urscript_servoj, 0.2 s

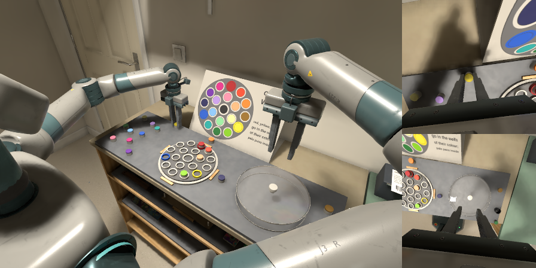R joints 120 46 -98 102 -67 99 -123, 560 -269 248, 0 0 -100, 0 -100 0, 44. L joints 87 36 -82 77 86 -96 41, 715 268 40, 0 0 -100, 0 -100 0, 25. Torso joints 619. Base. Camera 54 -364 664, 64 47 -61, 58 -81 -1
servoj([2.1027, 0.8091, -1.7121, 1.7889, -1.1650, 1.7339, -2.1550]) # right
rq_move(167) # right
servoj([1.5167, 0.6243, -1.4231, 1.3484, 1.4980, -1.6724, 0.7154]) # left
rq_move(206) # left
set_torso([0.619])
set_base([0.000, 0.000, 0.0000])

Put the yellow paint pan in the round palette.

servoj([1.5508, 0.6219, -1.4054, 1.3780, 1.5207, -1.7168, 0.7494]) # left
rq_move(255) # left
